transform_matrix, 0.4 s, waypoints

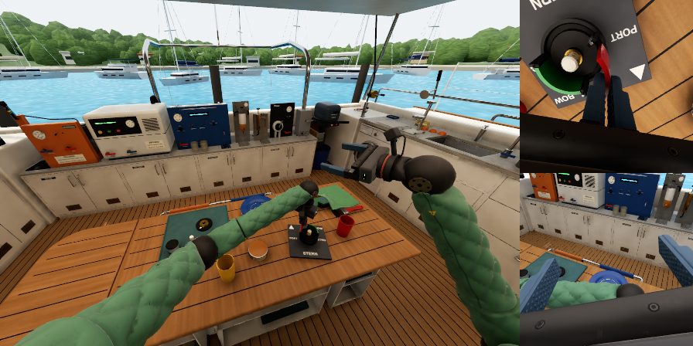R 630 -240 568, 76 63 -16, 65 -72 25, 110. L 766 -221 122, 0 0 -100, 62 78 0, 5. Camera 153 -7 811, 84 0 -54, 0 -100 0
right matrix: -0.047 0.648 0.760 0.630 0.296 -0.718 0.630 -0.240 0.954 0.254 -0.158 0.568; gripper: 0.110
left matrix: -0.785 0.620 0.002 0.766 0.620 0.785 0.000 -0.221 -0.002 0.001 -1.000 0.122; gripper: 0.005

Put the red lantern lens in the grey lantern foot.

right matrix: -0.048 0.647 0.761 0.630 0.297 -0.718 0.630 -0.240 0.954 0.256 -0.158 0.568
left matrix: -0.786 0.618 0.008 0.766 0.618 0.786 -0.002 -0.222 -0.008 0.003 -1.000 0.108; gripper: 0.000
